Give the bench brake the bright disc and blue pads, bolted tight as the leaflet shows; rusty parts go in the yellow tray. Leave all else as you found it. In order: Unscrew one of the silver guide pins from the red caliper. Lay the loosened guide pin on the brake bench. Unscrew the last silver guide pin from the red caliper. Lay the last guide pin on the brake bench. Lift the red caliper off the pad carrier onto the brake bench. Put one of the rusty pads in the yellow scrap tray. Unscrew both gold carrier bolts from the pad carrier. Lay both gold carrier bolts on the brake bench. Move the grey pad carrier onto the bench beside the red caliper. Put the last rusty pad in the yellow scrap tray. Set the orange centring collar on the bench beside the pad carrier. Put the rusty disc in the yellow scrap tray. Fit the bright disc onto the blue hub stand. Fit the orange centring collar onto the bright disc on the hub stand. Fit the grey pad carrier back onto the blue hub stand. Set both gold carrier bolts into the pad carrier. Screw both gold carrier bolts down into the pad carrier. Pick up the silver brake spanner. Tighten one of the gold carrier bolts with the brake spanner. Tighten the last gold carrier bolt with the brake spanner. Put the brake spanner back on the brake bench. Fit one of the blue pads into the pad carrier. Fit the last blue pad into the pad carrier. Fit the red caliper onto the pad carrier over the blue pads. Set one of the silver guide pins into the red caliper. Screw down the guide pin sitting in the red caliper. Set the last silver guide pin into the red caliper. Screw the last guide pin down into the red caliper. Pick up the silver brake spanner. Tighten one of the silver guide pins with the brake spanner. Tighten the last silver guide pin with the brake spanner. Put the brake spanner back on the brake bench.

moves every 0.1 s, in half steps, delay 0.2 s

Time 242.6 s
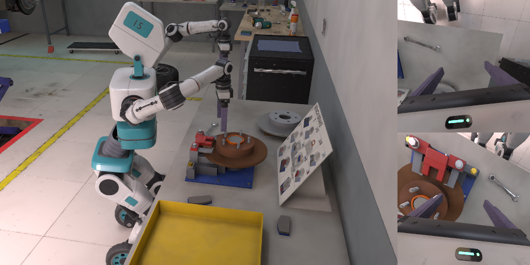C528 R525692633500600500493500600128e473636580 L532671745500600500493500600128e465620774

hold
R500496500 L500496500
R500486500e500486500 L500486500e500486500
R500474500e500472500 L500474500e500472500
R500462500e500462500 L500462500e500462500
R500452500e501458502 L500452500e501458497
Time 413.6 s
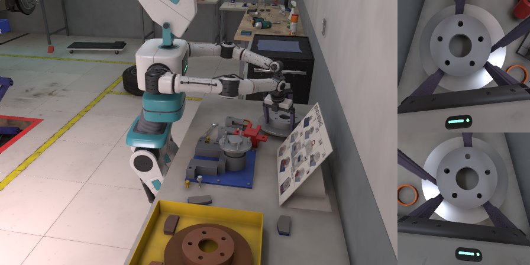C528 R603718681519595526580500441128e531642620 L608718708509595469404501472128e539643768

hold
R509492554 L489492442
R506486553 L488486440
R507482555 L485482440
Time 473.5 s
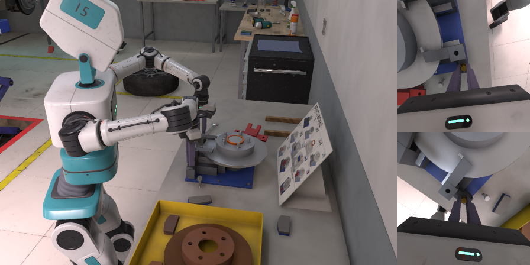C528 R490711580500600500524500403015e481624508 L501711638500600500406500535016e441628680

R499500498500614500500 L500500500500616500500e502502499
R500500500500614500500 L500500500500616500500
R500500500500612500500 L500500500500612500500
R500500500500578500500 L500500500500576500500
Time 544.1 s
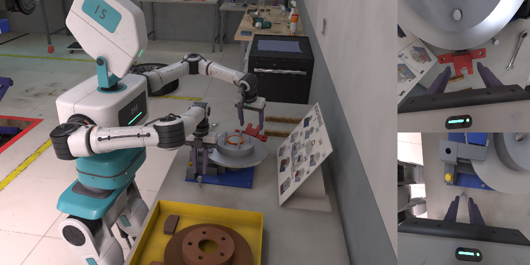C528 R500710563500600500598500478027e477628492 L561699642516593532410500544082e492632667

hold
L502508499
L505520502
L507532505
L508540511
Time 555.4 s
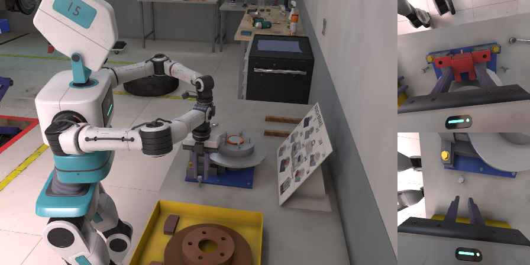C528 R501706548500600500598500478027e468627480 L504701607500600500520500598064e455632664

hold
hold
hold
hold
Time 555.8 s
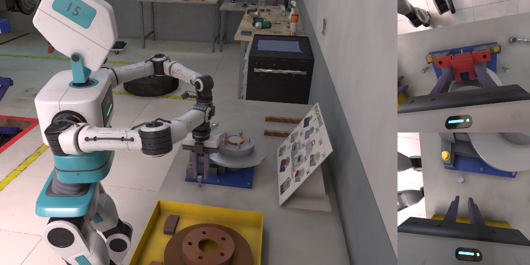C528 R500706548500600500598500478027e468627480 L504701607501600499520500598076e455632664

hold
hold
L497476504
R500500504 L499450507501494502497e496470500
R497506529 L502456517500464500500
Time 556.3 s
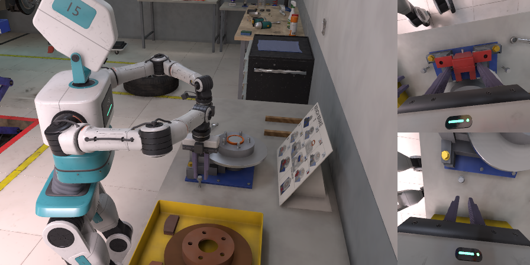C528 R500706548500600500598500478027e468627480 L504700607501600500520500598082e455632664

R496512555 L503482530501432502493
R496516568 L506496540499418503500
R498516563 L508496539498416501489
R498510538 L507494537500414500500
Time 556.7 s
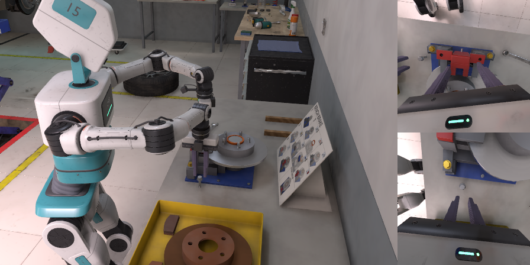C528 R500708554500600500598500478027e470628486 L504693611501600500493500600082e453627666

L507494537500414500497
L507494537500416500500e485490518
L505494538500416500496
L506494536500416500500
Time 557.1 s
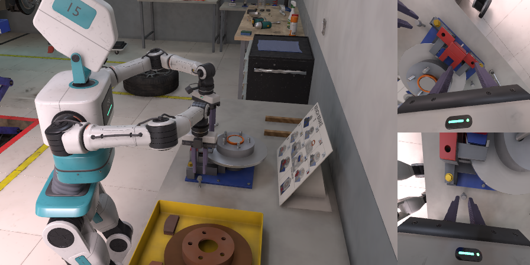C528 R499710562500600500598500478027e471630494 L506692620500600499429501570068e450627670

L506496536501416502496
L509498534501416502500
L511500533500416500497
L510502531500414500500
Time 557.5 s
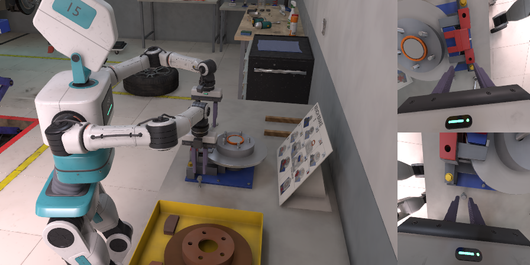C528 R499710562500600500598500478027e471630493 L508690628500600500401500514060e448626673

L511504528500414500496e494496506
L514508526500416500500e498494501
L516508525502416499497
L515510524502416499500
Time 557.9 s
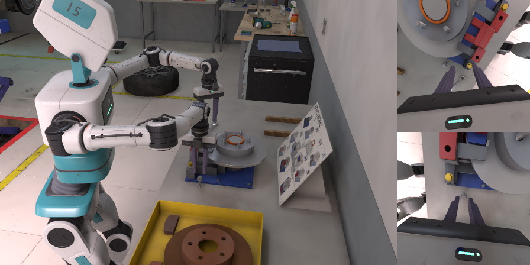C528 R499710562500600500598500478027e471630493 L510691635500600500413499451053e446625674

L517514523500416500496
L519516519500416500500
R501500502 L520518516500416500496
L522520515500416500500
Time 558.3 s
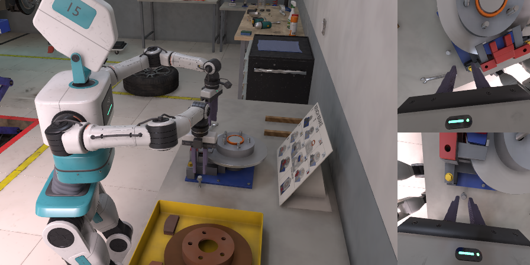C528 R499710562500600500598500478027e471630493 L514694640500600500459500409046e447626674

L523522517500416500497
L524524514502416499500e513504486
L525526512502416499496e514502483
L525526509500414500500
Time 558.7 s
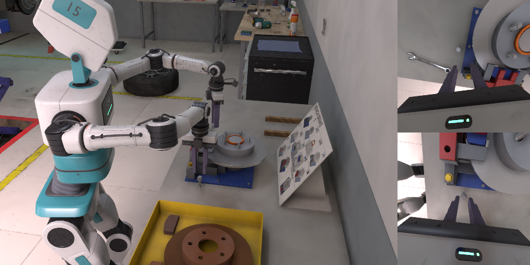C528 R500710563500600500598500478027e471630494 L518698643499600499522500402039e449628672

L525526509500414500497
L526526511502416499500
L525526512502416499496
L525526512500416500500
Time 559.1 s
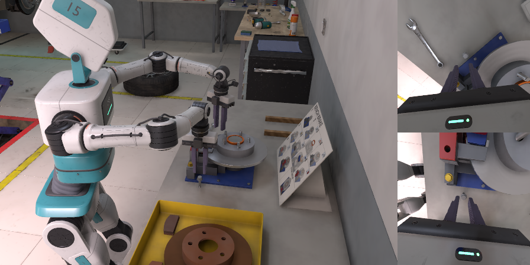C528 R500710563500600500598500478027e471630494 L523703645499600499571500429032e452629668

L524524510500422500500
L515516508502452499500
L505506502502482499500
hold
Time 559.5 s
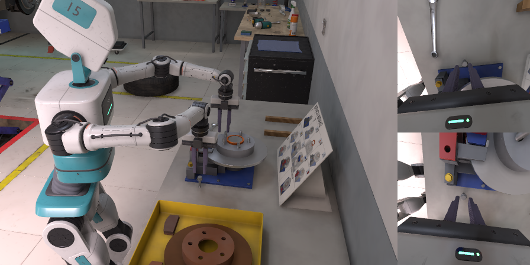C528 R500710563500600500598500478027e471630494 L529709648499600499599501484028e456633662

L500498500
hold
hold
R500510500 L500510500499502498500
R500524500 L502524499
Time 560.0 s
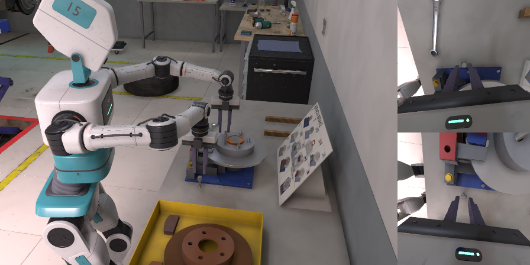C528 R500710563500600500598500478027e471630494 L529710648500600500600500492028e456633662

R500534500 L502536499
R500536500 L502536499
R498524501500498500500 L500524500
hold
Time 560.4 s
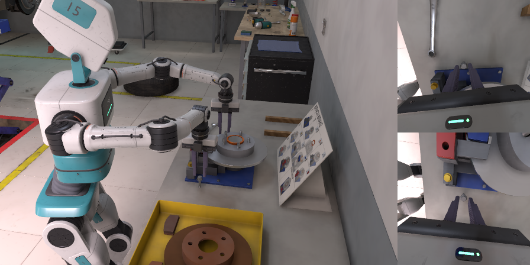C528 R500714562500600500598500478027e472632494 L530714648500600500600500491028e456635662

hold
R500500500500500500472 L500500500500500500472
hold
hold
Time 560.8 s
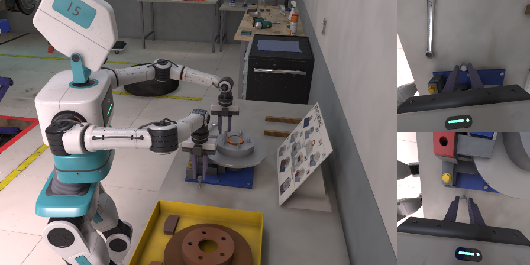C528 R499717563500600500598500479027e472634494 L530717648500600500600500491028e457637662

hold
hold
hold
hold
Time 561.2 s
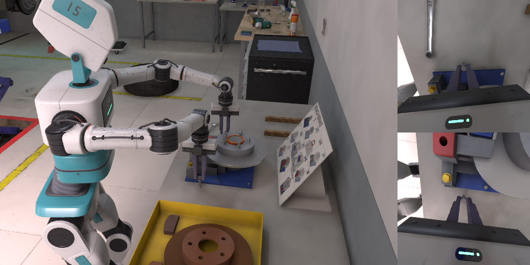C528 R499717563500600500598500479016e472634494 L530717648500600500600500491016e457637662

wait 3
L500502500
hold
hold
R500478500 L500488500
R500460500 L497470499500504500500
R500468500 L483440486500514500500
L467416473500526500500
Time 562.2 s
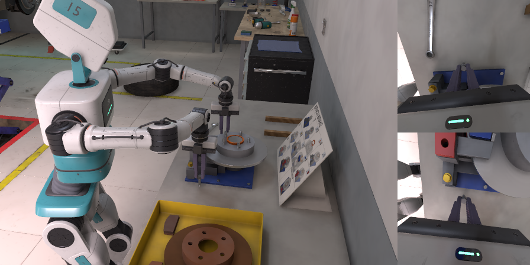C528 R500714563500600500598500479015e472633494 L530716648500600500600500490016e457637662

L453404464500536500500
L446406459499540503500e470448528
L438416454499542503500e473452522
L433432448499542503500e473464522
